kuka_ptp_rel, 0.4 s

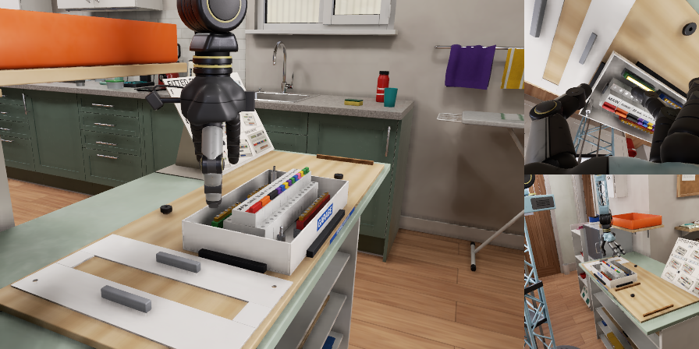R joints 15 68 5 106 -42 7 119, 614 -111 134, 0 -1 -100, -1 -100 1, 69, tips 0 -47 176, 30 124 157, 0 45 178, -30 123 159. Torso joints 960. Camera 584 564 352, -7 -96 -29, -100 7 2

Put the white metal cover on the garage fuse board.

PTP_REL {A1 -6.16, A2 3.51, A3 1.47, A4 -7.96, A5 8.41, A6 4.27, A7 15.87}
GRIP(69.8)
